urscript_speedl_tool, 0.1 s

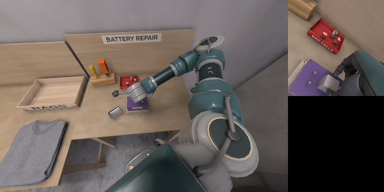R -51 528 344, 0 100 0, -7 0 100, 18, tips 15 24 125, 16 68 126, 7 45 63, -9 43 56, -22 41 51. Base. Head -35 56. Camera 650, 0 83 56, 100 0 0

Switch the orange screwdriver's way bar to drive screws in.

speedl(in_tool([-0.001, -0.002, -0.068, 0.00, 0.00, 0.00]), a=5)
rq_move(159)
set_thumb([0.000, -0.052, 0.000])
set_index([0.000, 0.058, 0.000])
set_middle([0.000, 0.003, 0.014])
set_ring([0.004, -0.002, 0.017])
set_little([0.001, -0.010, 0.021])
set_base([0.000, 0.000, 0.00])
set_head([0.00, 0.00])
